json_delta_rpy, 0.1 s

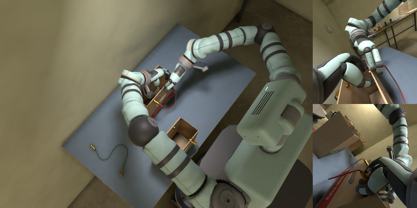R 465 -77 162, 20 38 -91, -2 93 38, 12, tips 15 22 90, 15 57 91, 5 36 60. L 490 -79 174, -34 -20 -92, -2 98 -21, 32, tips 14 -16 105, 19 -60 105, 3 -62 105. Base. Camera 172 406 1310, 23 -31 -92, -80 -60 0

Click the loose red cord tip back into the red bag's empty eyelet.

{"right": {"position": {"x": -6.0, "y": 0.9, "z": -0.3}, "grip": 0.14}, "left": {"grip": 0.40}}
